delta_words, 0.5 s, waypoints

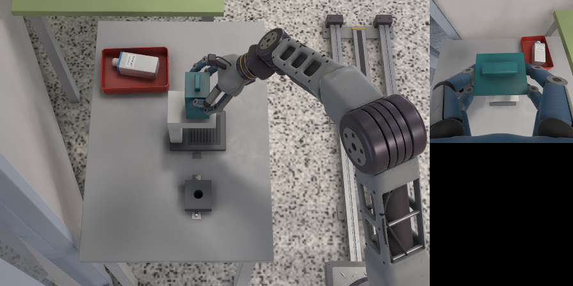R -20 1283 651, -69 72 0, 0 1 100, 61, tips 18 -39 146, 18 38 146, -18 38 146, -18 -39 146. Base. Camera 2292, 1 93 37, 100 -1 0

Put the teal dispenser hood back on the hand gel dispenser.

R down 8 tipaway 0 close 15t500541485i500443471m500442471r500558471 B500500500
